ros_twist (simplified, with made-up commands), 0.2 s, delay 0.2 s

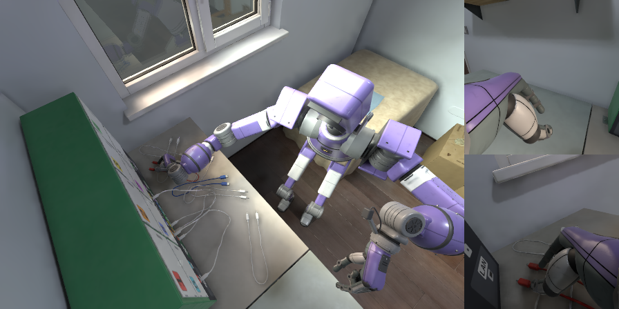R 523 -662 49, 40 -65 -65, -85 -53 0, 12, tips 15 28 125, 15 66 126, 6 43 74, -10 41 66. L 540 202 302, 43 -44 -79, -85 -50 -19, 13, tips 15 -27 124, 15 -67 125, 6 -44 74, -10 -40 66. Base. Camera 717 36 1006, -40 -37 -84, -59 81 -7

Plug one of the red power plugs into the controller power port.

right_twist: {linear: {x: 0.046, y: -0.072, z: -0.040}, angular: {x: 0.00, y: -0.02, z: -0.02}}
right_gripper: {position: 0.012}
right_thumb: {thumb_x: 0.000, thumb_y: 0.000, thumb_z: 0.000}
right_index: {index_x: 0.000, index_y: 0.000, index_z: 0.000}
right_middle: {middle_x: 0.000, middle_y: 0.000, middle_z: 0.000}
right_ring: {ring_x: 0.000, ring_y: 0.000, ring_z: 0.000}
left_twist: {linear: {x: 0.000, y: 0.000, z: 0.000}, angular: {x: 0.00, y: 0.00, z: 0.00}}
left_gripper: {position: 0.013}
left_thumb: {thumb_x: 0.000, thumb_y: 0.000, thumb_z: 0.000}
left_index: {index_x: 0.000, index_y: 0.000, index_z: 0.000}
left_middle: {middle_x: 0.000, middle_y: 0.000, middle_z: 0.000}
left_ring: {ring_x: 0.000, ring_y: 0.000, ring_z: 0.000}
cmd_vel: {linear: {x: 0.000, y: 0.000}, angular: {z: 0.00}}
